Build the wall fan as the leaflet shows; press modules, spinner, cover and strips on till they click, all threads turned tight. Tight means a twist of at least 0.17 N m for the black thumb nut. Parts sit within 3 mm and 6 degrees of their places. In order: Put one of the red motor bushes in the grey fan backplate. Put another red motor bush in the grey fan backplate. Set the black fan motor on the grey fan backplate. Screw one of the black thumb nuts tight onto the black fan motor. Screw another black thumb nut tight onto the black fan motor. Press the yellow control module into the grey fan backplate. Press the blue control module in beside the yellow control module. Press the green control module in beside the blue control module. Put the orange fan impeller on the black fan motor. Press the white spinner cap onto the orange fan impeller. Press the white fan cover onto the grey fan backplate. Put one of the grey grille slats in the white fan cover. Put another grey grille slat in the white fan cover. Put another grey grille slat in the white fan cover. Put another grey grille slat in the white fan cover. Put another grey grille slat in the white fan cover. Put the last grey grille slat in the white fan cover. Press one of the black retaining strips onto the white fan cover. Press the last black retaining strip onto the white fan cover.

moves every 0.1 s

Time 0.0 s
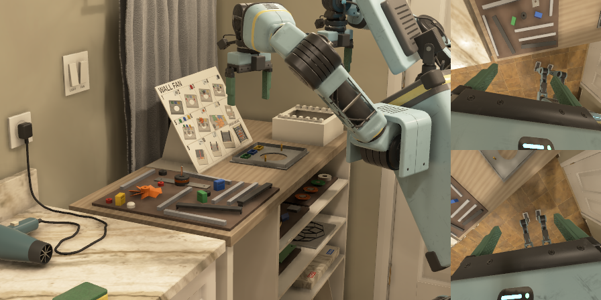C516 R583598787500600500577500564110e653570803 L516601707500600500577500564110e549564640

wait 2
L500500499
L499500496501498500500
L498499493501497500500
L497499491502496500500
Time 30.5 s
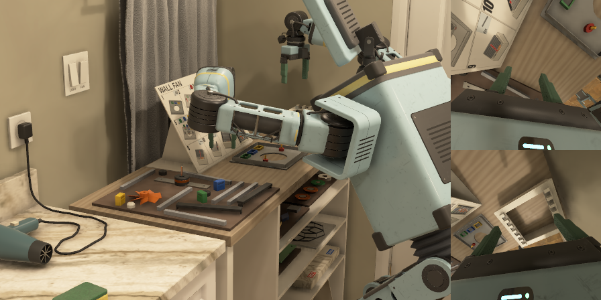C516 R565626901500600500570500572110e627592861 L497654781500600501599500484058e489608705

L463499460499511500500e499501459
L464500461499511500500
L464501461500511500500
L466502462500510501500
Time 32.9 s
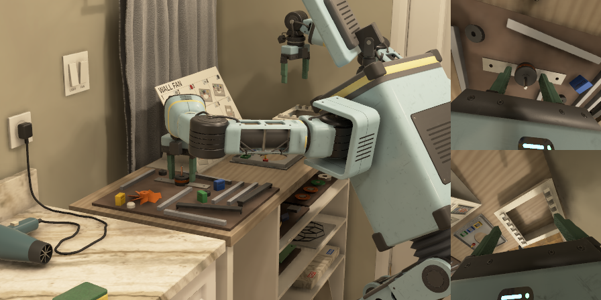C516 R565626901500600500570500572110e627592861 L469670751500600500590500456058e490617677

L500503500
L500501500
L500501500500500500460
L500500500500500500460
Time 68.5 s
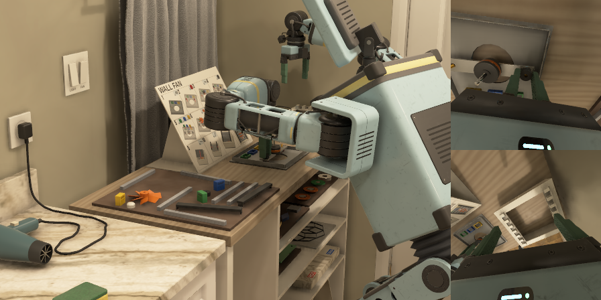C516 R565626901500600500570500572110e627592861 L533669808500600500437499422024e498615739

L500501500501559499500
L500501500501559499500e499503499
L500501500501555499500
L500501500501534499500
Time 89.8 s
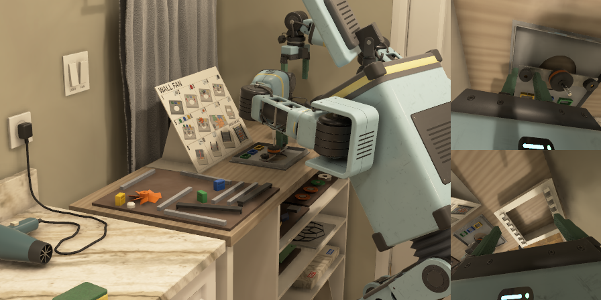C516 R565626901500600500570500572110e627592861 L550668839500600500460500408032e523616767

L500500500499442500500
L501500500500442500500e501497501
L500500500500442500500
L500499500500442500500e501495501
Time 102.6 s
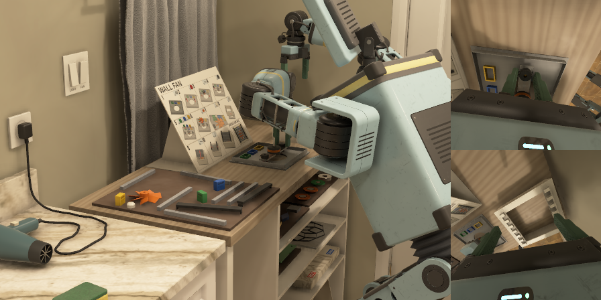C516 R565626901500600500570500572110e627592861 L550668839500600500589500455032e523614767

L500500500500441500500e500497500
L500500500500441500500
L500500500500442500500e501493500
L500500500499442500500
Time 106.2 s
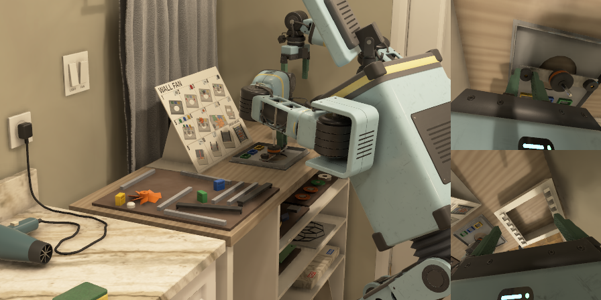C516 R565626901500600500570500572110e627592861 L550669839500600499441500419023e523616767

L500501500501559500500
L500501500501559500500
L500501500501549499500e499499500
L500500500500527499500
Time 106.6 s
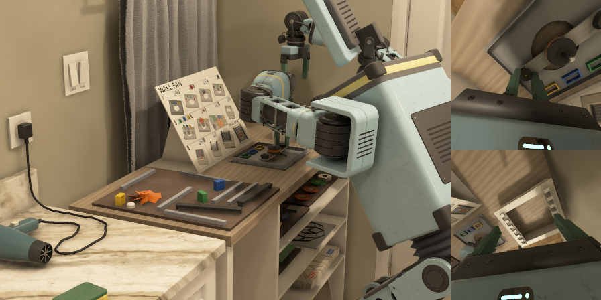C516 R565626901500600500570500572110e627592861 L550669839500600500401500489023e523616767

hold
hold
hold
L500500500500500500510
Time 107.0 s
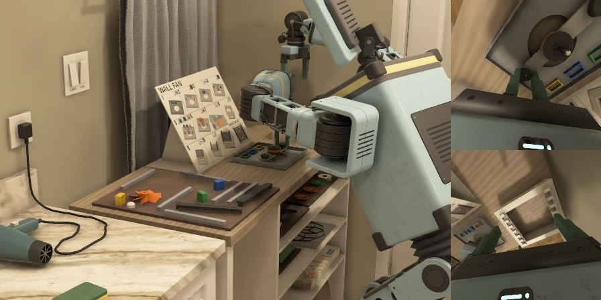C516 R565626901500600500570500572110e627592861 L550669839500600500400500496023e523616767

L500500500500500500509
hold
hold
L500500500500491499500
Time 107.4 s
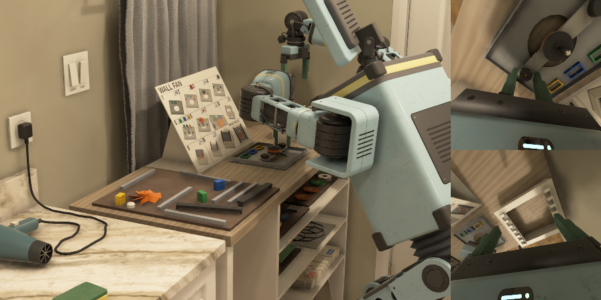C516 R565626901500600500570500572110e627592861 L550669839500600500400500494032e523616767

L500500500500468500500
L500500500500449500500
L500500500500443500500e499498499
L500500500500441500500
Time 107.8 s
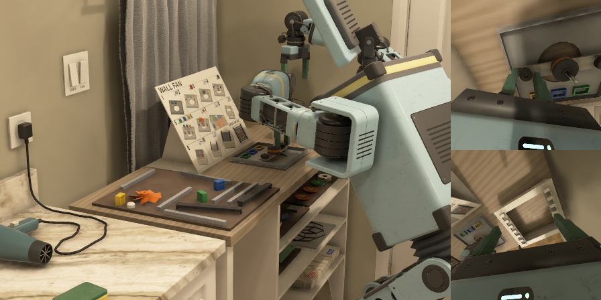C516 R565626901500600500570500572110e627592861 L550669839500600500430500429032e523616767

L500500500499441500500
L500500500499441500500e501498500
L500500500500441500500
L500500500500441500500e500496500
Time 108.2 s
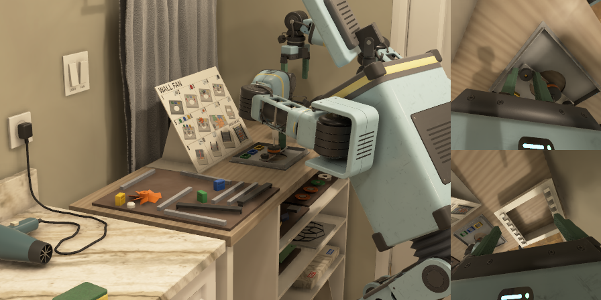C516 R565626901500600500570500572110e627592861 L550669839500600500511500401032e523615767

L500500500499441500500
L500500500499442500500
L500500500500442500500e500496500
L500500500500441500500
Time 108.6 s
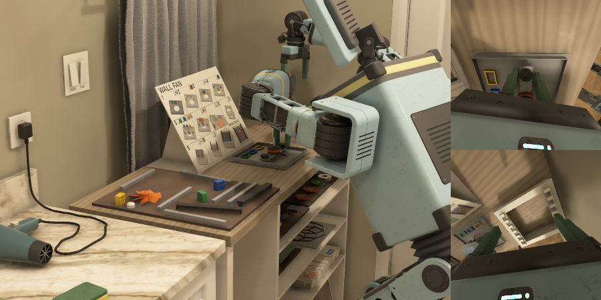C516 R565626901500600500570500572110e627592861 L550669840500600500584500445032e523614767

L500499500500441500500
L500500500499441500500e501496499
L500500500499441500500
L500500500500442500500
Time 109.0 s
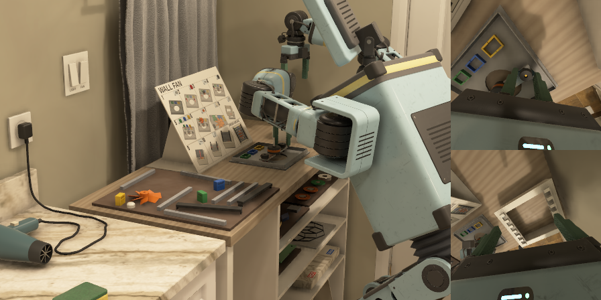C516 R565626901500600500570500572110e627591861 L550669839500600500595500531032e524613767

L500501500500442500500e500495499
L500500500500441500500
L500499500500441500500
L500500500500441500500e500496499
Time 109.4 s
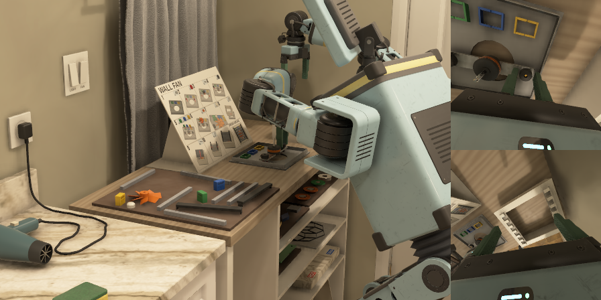C516 R565626901500600500570500572110e627592861 L550669839500600500537500593032e524611767

L500500500500441500500
L500500500500442500500
L500499500500442500500e501494500
L500500500500450499468
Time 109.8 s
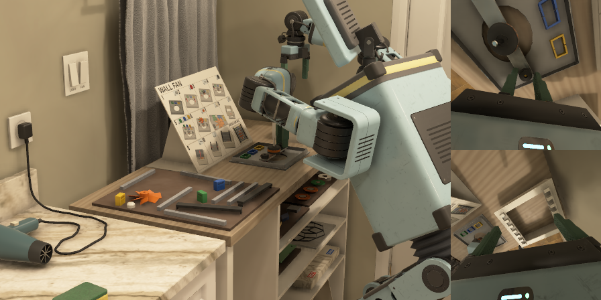C516 R565625901500600500570500572110e627592861 L550669839500600500453500588032e524609767

L500500500500473499500
L500501500500492500500
hold
L500500500500509500500
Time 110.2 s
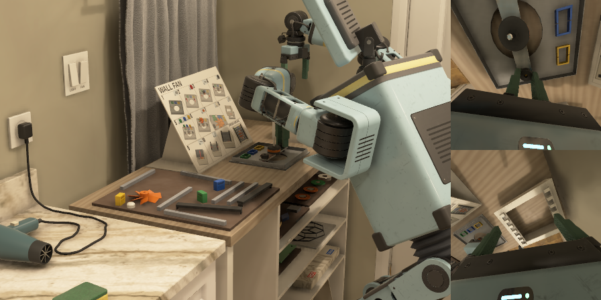C516 R565626901500600500570500572110e627592861 L550669839500600500442500581022e524609767

L500501500500530500500e500501500
L500501500500548500500
L500501500500554500500
L500501500500555500500e499504499
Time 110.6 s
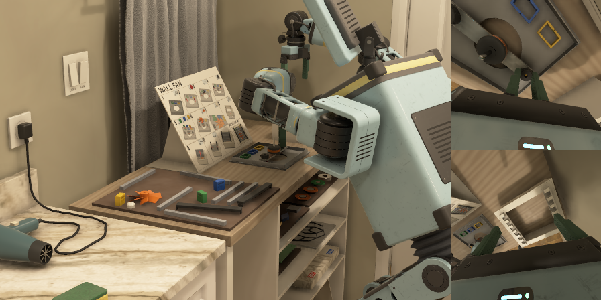C516 R565626901500600500570500572110e627592861 L550669839500600500507500600022e524611767

L500502500501556500500
L500502500501555500500
L500502500501555500500e499504501
L500502500501555500500
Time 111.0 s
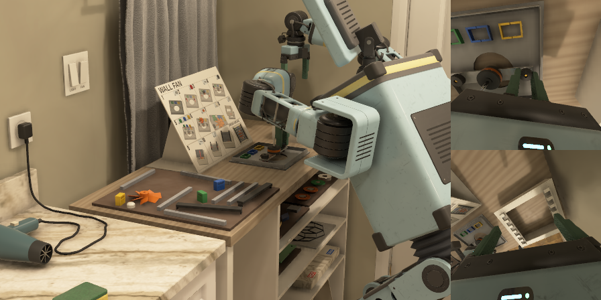C516 R565626901500600500570500572110e627592861 L550669839500600500579500562022e524612767

L500502500501556500500
L500502500500556500500e500502500
L500502500500555500500
L500502500500555500500
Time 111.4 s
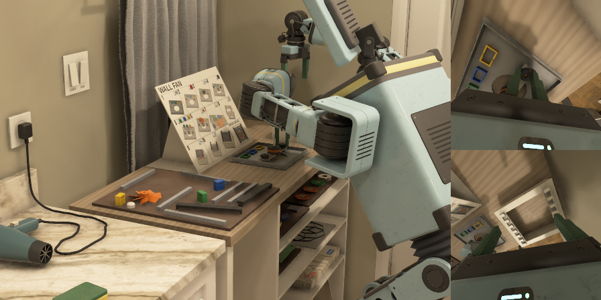C516 R565626901500600500570500572110e627592861 L550669839500600500599500483022e523613767

L500503500500556500500e499504499
L500503500500555500500
L500503500500555499500
L500503500500556499500e500503501
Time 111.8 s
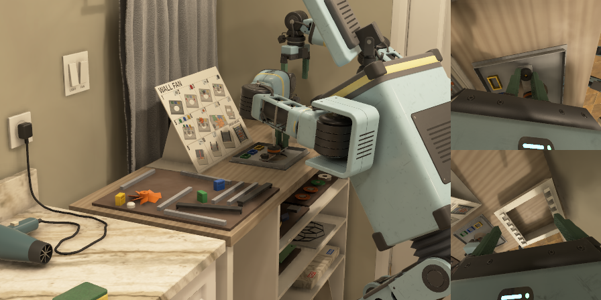C516 R565626901500600500570500572110e627592861 L550669839500600500554500416022e523615767

L500503500501556500500
L500503500501555500500
L500503500500555499500e499504499
L500503500500551499500
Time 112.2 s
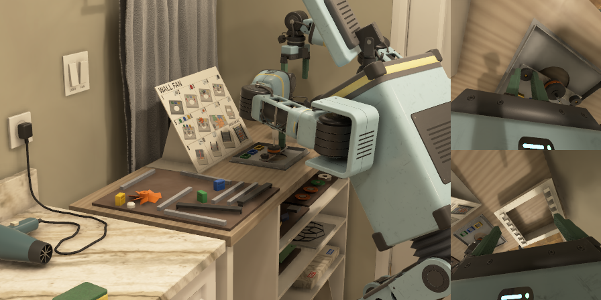C516 R565626901500600500570500572110e627592861 L550669839500600500475500403022e523616767

L500503500500541500500
L500503500501530500500
L500503500501524500500e499499500
L500503500500517500500
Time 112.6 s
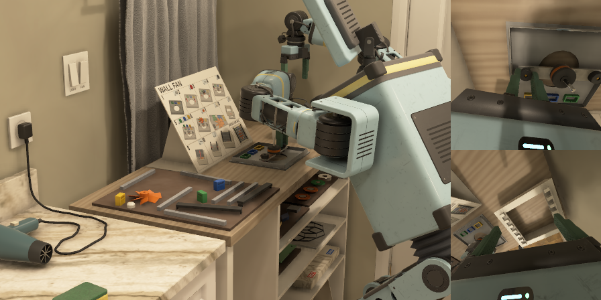C516 R565626901500600500570500572110e627592861 L550669840500600500436500423022e523616767

L500503500500509500500
hold
hold
L500502500
L500501500500500500510
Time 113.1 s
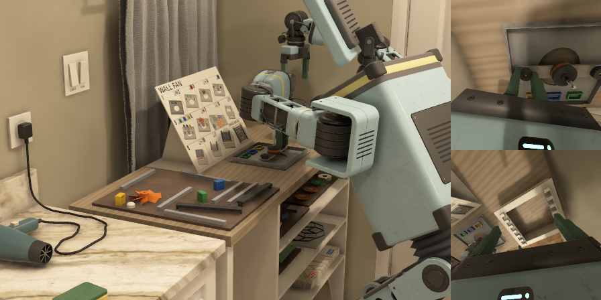C516 R565626901500600500570500572110e627592861 L550669840500600500433500426022e523616767

L500501500500500500509
hold
hold
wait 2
L500491500500500499500
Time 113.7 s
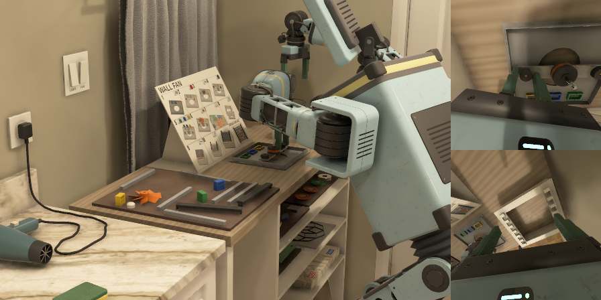C516 R565626901500600500570500572110e627592861 L550669839500600500433500426031e523616767

L499481498500499499500
L494473493500497500500
L487470486500494500492
L478471477500490500500
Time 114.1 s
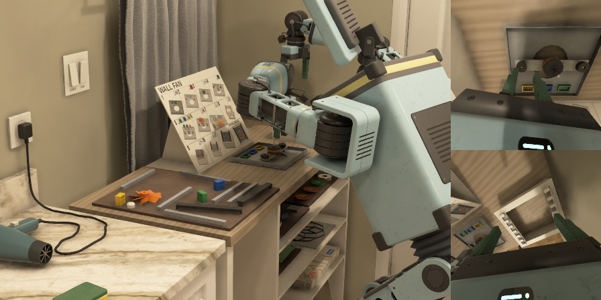C516 R565626901500600500570500572110e627592861 L547658836500600500436500423026e520611764

Re499500500 L470476469499486500500e470485471
L466482464499484499500e467487464
L464487462500484500500
L464490461499483500500
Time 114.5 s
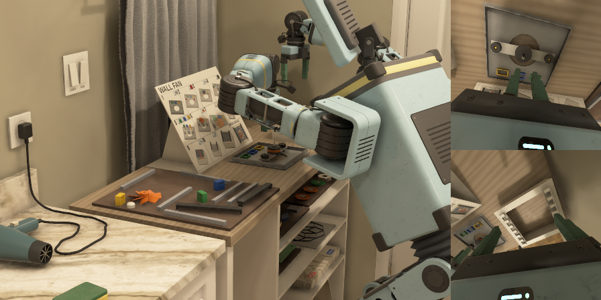C516 R565626901500600500570500572110e627592861 L533650821500600501455501411023e506606749

L464492461499483500500
L463495461499483500500e476498459
L463497461499483500500e479498458
L463498460499482499500e481499455
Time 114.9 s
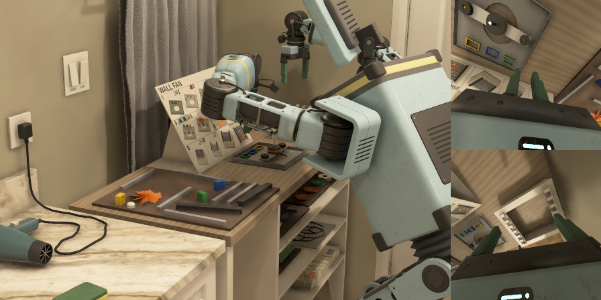C516 R565626901500600500570500572110e627592861 L517647804500600500480500402023e496605731

L463499461499482499500
L463499461500483500500
L463501461499483501500
L463501461499483500500e493502459
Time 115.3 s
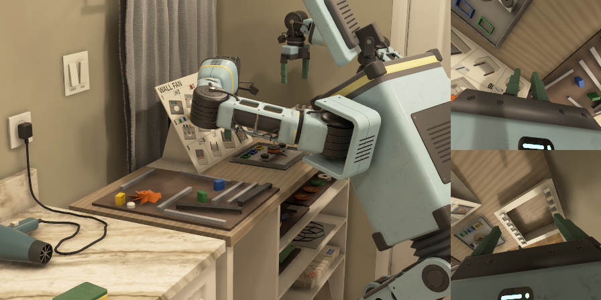C516 R565626901500600500570500572110e627591861 L501647787500600500507500400023e490607711

L464502461499483500500
L463502461500483500500
L463503461500483500500
L464503460499483500500
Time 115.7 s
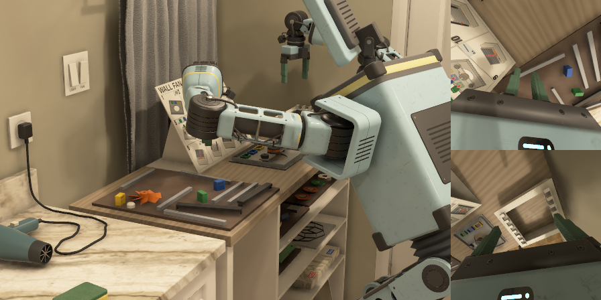C516 R565626901500600500570500572110e627592861 L485648770501600501532500405023e488609694

L464504461499483500500e503504466
L463504461500483501500e504504468
L463504461500483501500e505505470
L464505461499483500500e505505475
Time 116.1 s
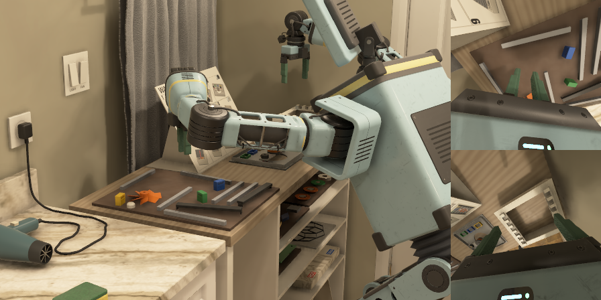C516 R565625901500600500570500572110e627591861 L469650752500600500555500417023e490612679

L463506461499483500500e506505476
L463507461500483500500e506503479
L463507460500483501500
L464507461499483501500
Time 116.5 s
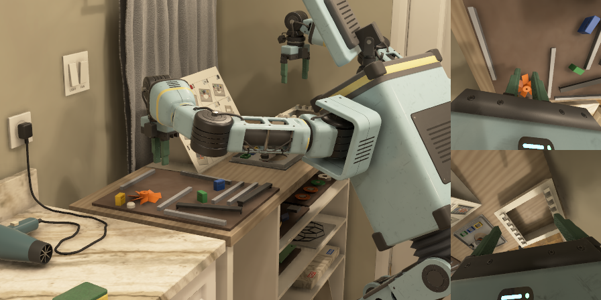C516 R565626901500600500570500572110e627592861 L453653735501600501575500434023e493613670

L464509462499483500500
L464509462500483500500
L467509464500484501500
L471509468499486501500
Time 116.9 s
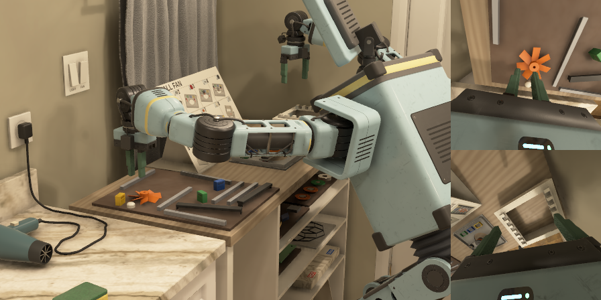C516 R565626901500600500570500572110e627592861 L438657719501600500589499455023e494616667

L476509474499489501500
L482510481500492501500
L488509487500494500500
L494505493
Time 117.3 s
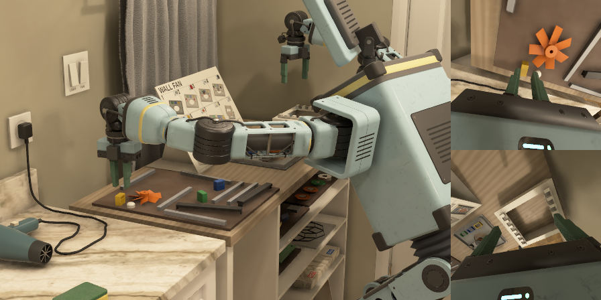C516 R565626901500600500570500572110e627592861 L430661709501600500594499467023e494617667

hold
hold
hold
hold
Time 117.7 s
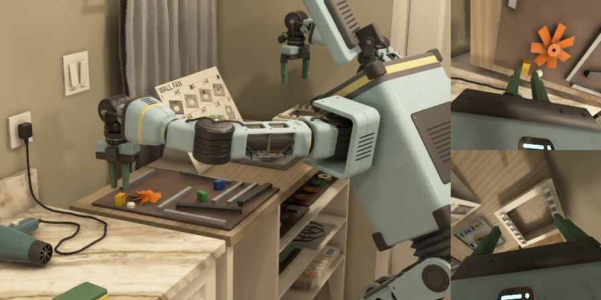C516 R565626901500600500570500572110e627592861 L430661709501600500595499468023e494617667

L499505501
L499510501500499501500
L500513501
L500514500e501501497
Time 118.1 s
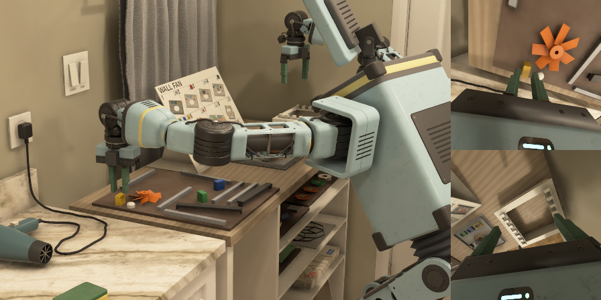C516 R565626901500600500570500572110e627592861 L429665709500600500595500469023e494618667

L500513500e500500499
L500509500
L500506500
L500503500
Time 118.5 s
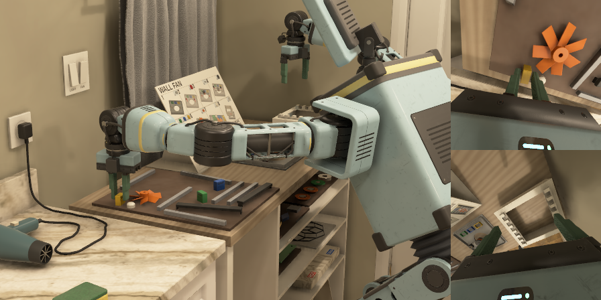C516 R565626901500600500570500572110e627592861 L429669709500600500595500469023e494619667

L500501500
hold
L500500500500500500477
hold
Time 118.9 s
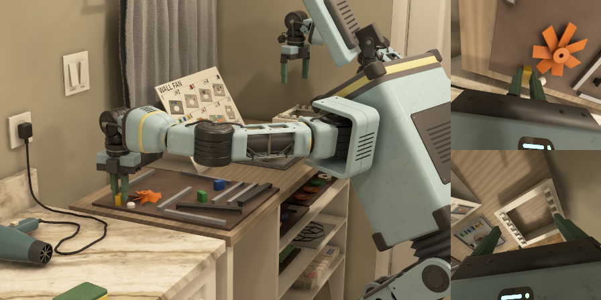C516 R565626901500600500570500572110e627592861 L429669709500600500595500469015e494619667

hold
hold
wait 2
L501491501
L503482504
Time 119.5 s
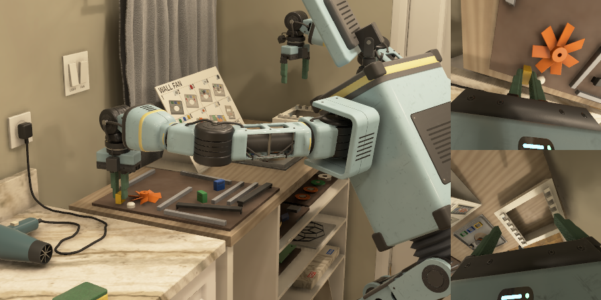C516 R565626901500600500570500572110e627592861 L430667710500600500595500469015e494618667

L509477513500501500500
L517476522
L524478532
L528483539500501499500
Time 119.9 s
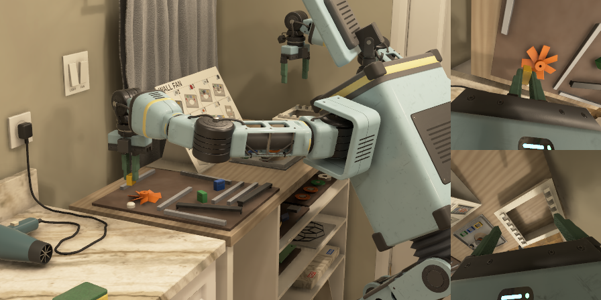C516 R565626901500600500570500572110e627592861 L438657721500600500595500468015e493616668

L531487542500502499500e497493512
L532490543e496491514
L532493543500501499500
L532495543500502499500
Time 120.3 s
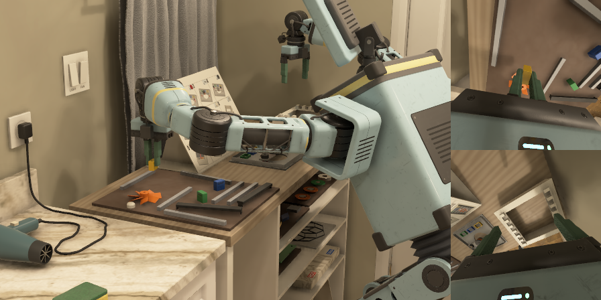C516 R565626901500600500570500572110e627592861 L452653739500600499594500466015e492613674

L533497543
L533498543501501500500
L533499543501502500500e496494525
L532500543
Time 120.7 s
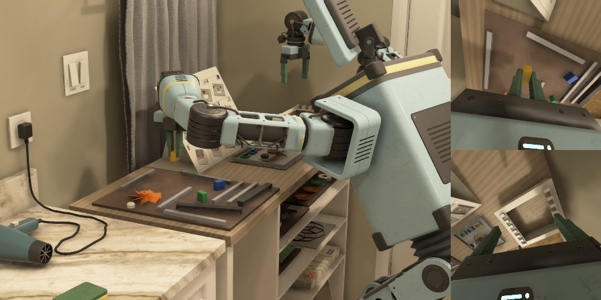C516 R565626901500600500570500572110e627591861 L466652758500600500593500463015e489612684

L532500543500501500500
L533501544500502499500
L533502543e500494537
L532502543500501500500
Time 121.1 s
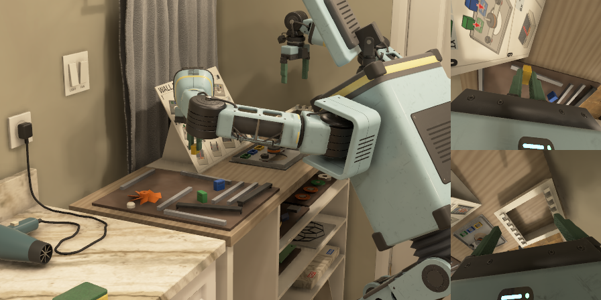C516 R565626901500600500570500572110e627592861 L480653777500600499592499461015e488610699

L532502543
L532504543501502500500
L532504543
L532504542500502500500e511498541
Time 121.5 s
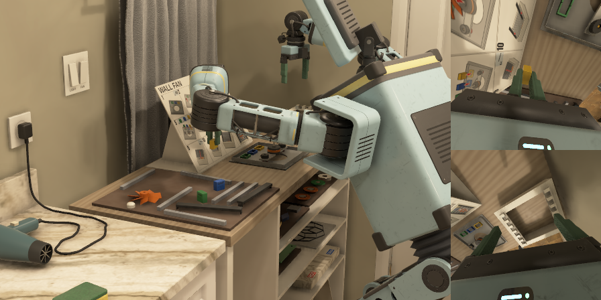C516 R565626901500600500570500572110e627592861 L494654796500600500591500459015e490610717

L533505543e514498543
L532505543500501500500e516499542
L532507542501501500500e519501543
L532506542501502500500e522501542
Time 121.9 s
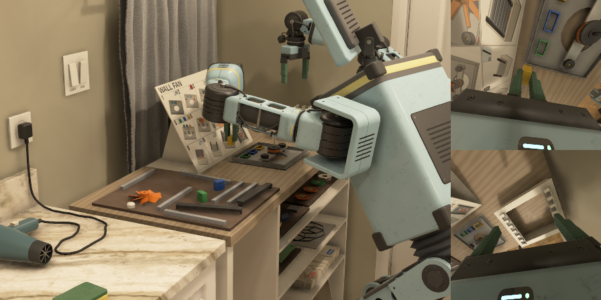C516 R565626901500600500570500572110e627591861 L508657815500600499590499457015e497609736

L532507542e526502543
L532508543501501500500
L531509542501502500500
L530510539
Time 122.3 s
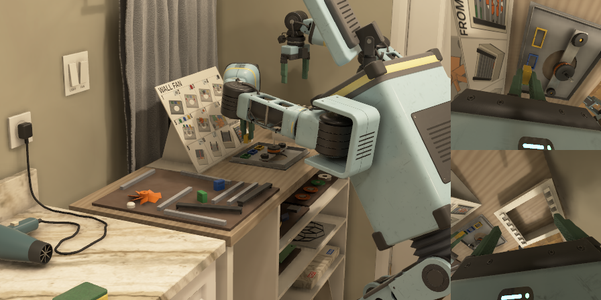C516 R565626901500600500570500572110e627591861 L522661833501600499589499455015e510611755

L526510534
L521510528500501501500
L514511519
L509511512
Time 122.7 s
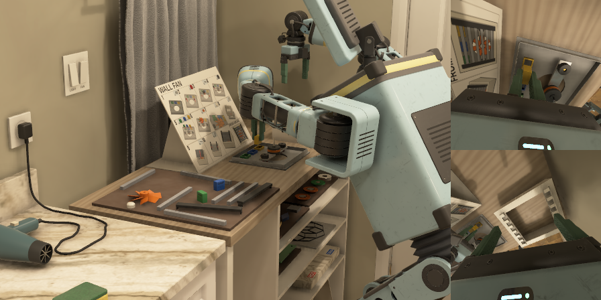C516 R565626901500600500570500572110e627591861 L530665844500600499589499454015e523614767

L503507506501500500500
hold
hold
hold
hold
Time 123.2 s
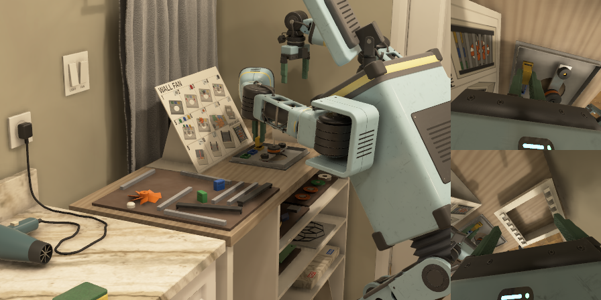C516 R565626901500600500570500572110e627591861 L530666845500600500589500454015e525615768

L501502499
L502503498500501500500
L501504499
L500503500
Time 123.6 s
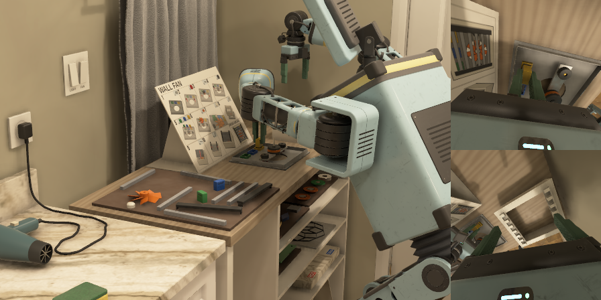C516 R565626901500600500570500572110e627591861 L531668845500600500589500454015e524616768

L500503500
L500503500
L500503500
hold
hold
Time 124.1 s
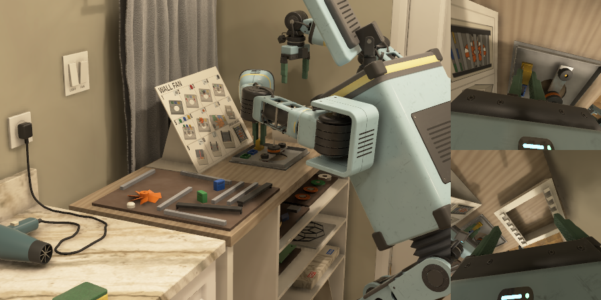C516 R565626901500600500570500572110e627591861 L531668845500600500589500454015e524617768

L500502500
L500504500
L500506500e500498500
L500508500e500500501
L500509500
